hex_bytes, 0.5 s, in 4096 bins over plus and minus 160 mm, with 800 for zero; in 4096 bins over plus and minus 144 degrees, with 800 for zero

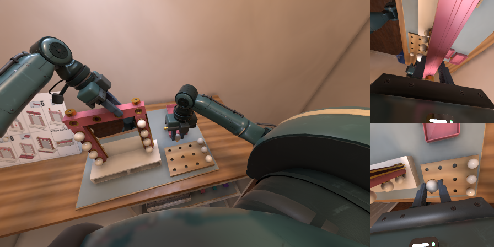R -32 463 399, -18 98 5, 93 15 33, 28. L -226 307 388, 41 90 15, -31 -2 95, 31. Base. Head -35 44. Camera 604, 0 69 72, 100 0 0

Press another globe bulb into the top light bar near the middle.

5E623655685392E79AFF7800800800800800800FFF800800800800800
